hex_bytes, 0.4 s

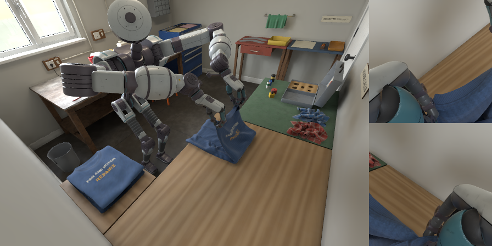R 124 578 691, 15 98 -9, 82 -17 -55, 0, tips 22 49 152, 29 69 154, 5 68 153. L 258 579 869, 11 98 -13, -66 17 73, 0, tips 22 -54 151, 29 -67 153, 6 -70 154. Base. Camera 797, -5 63 77, 100 8 0

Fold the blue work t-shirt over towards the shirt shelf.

800800800800800800FFF800800800800800800800800800800800800800800800FFF7FC7F08008008008008008008006D1800800
